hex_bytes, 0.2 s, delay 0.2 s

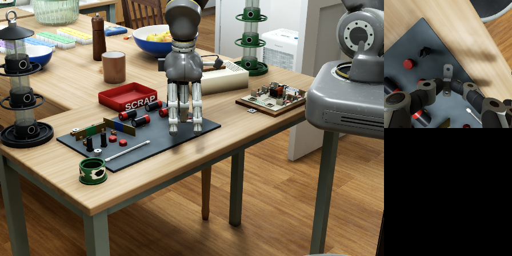R -20 574 1340, -1 100 2, 7 2 -100, 8, tips 0 -19 176, 30 108 170, 0 13 177, -30 108 170. Base. Camera 1403, 0 42 91, 100 -1 0

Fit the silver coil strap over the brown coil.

9D96347C380180098DFFF8008008008007EE8068008008008007D481A800800800
